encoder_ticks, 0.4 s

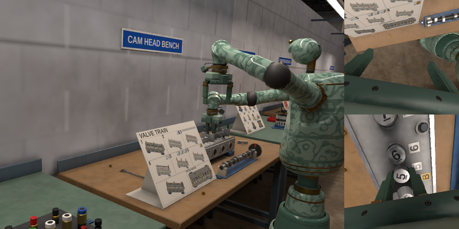R joints 79 14 -79 72 -143 112 125, 537 -68 139, 0 0 -100, -97 26 0, 31. L joints 130 65 -104 102 -120 132 -51, 425 364 388, 0 0 -100, -64 -77 0, 110. Torso joints 369. Base. Camera 150 1660 534, 34 -93 -16, -93 -35 6
2951,2212,1148,2873,416,3320,3468,31,3532,2784,870,3207,682,3551,1472,110,369,0,0,2048

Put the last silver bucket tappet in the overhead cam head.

2951,2212,1147,2874,412,3319,3470,42,3532,2784,870,3207,682,3551,1471,110,369,0,0,2048
